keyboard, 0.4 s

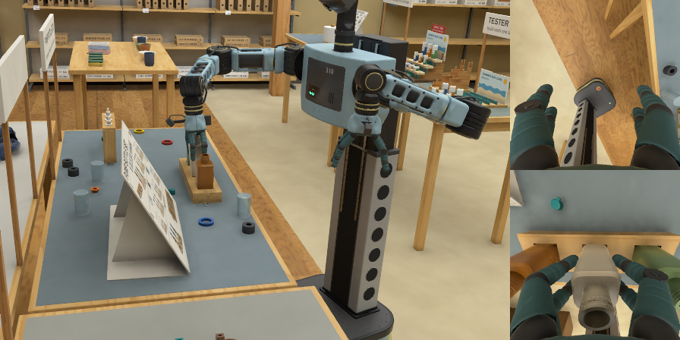R -158 624 1776, 9 100 -4, -25 6 97, 44, tips 19 -29 131, 19 31 131, -19 30 131, -19 -30 131. L 299 499 1412, 0 100 0, -99 0 10, 112, tips 19 66 131, 19 -66 131, -19 -66 131, -19 66 131. Base. Camera 728, 2 35 94, 100 -5 0

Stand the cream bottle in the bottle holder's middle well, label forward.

R> d5 f6 s2 i1 j3 x15
